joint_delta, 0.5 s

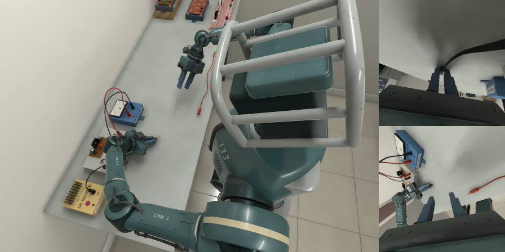R joints 107 102 -118 121 -65 57 -134, 349 -330 153, 27 59 -76, -53 -57 -63, 36. L joints 74 4 -105 55 -46 60 -92, 443 -105 18, -39 -58 -72, 84 -55 0, 12. Torso joints 451. Base. Camera 121 282 909, 17 -48 -86, -97 -25 -5

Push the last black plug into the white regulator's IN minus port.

R500501500500500500500500 L594622483714458371523488 B500500500
